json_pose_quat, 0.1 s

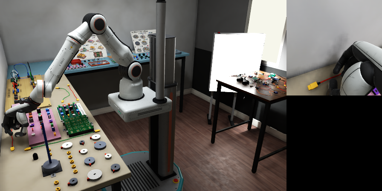R 743 87 891, 27 21 -94, 69 -72 3, 5, tips 24 48 155, 25 86 157, 9 62 106, -14 57 94, -30 56 84. Base. Camera 613 1260 1516, -42 -82 -39, -89 46 -2
{"arm": {"position": [0.743, 0.087, 0.891], "rotation": [0.048, -0.913, -0.370, -0.166], "gripper": 0.005, "thumb": [0.024, 0.048, 0.155], "index": [0.025, 0.086, 0.157], "middle": [0.009, 0.062, 0.106], "ring": [-0.014, 0.057, 0.094], "little": [-0.030, 0.056, 0.084]}, "base": [0.000, 0.000, 0.000]}

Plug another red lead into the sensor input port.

{"arm": {"position": [0.748, 0.093, 0.881], "rotation": [0.050, -0.914, -0.365, -0.169], "gripper": 0.004, "index": [0.025, 0.086, 0.156]}}
